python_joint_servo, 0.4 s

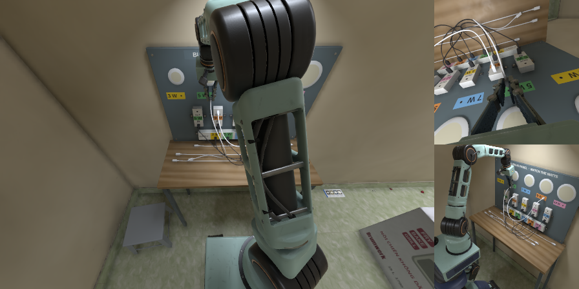R joints -33 25 -24 77 7 59 10, 637 151 344, 36 1 -93, -1 100 1, 11. Torso joints 307. Base. Camera 0 133 684, 69 -1 -72, -2 -100 0
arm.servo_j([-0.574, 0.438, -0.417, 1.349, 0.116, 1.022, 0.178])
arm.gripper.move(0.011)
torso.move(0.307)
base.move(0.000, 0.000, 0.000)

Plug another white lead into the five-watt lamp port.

arm.servo_j([-0.558, 0.453, -0.414, 1.323, 0.123, 1.031, 0.169])
arm.gripper.move(0.000)
